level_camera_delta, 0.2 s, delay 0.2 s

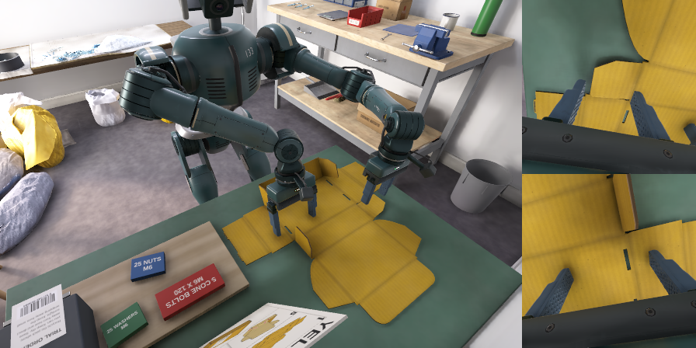R 79 564 451, 13 97 -20, -84 0 -54, 100. L 297 547 523, -8 100 -5, -84 -10 -54, 60. Base. Camera 580, -1 67 74, 100 1 0

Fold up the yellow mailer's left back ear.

R499509501501499500500 L497509496488500518500 B500500500
